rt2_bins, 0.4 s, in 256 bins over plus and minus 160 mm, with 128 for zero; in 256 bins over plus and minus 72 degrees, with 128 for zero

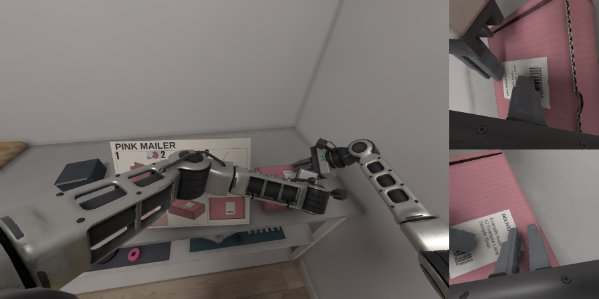R 561 -196 94, 23 65 -72, 95 2 32, 12. L 490 -190 89, 73 -18 -66, -65 16 -75, 0. Base. Head 10 42. Camera 122 15 545, 73 13 -67, 17 -98 0

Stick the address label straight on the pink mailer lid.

0 128 128 128 128 128 128 228 117 125 128 128 128 128 255 128 128 128 128 128
